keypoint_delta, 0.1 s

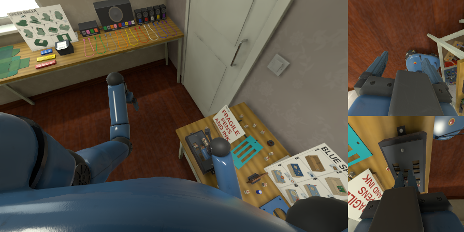R 182 736 204, 3 99 17, -91 10 -40, 13. L -278 700 480, 0 100 0, 98 0 -17, 94. Base. Camera 1586, 0 86 51, 100 0 0

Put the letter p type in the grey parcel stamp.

R500510501496501498504500501 L500500500 B500500500
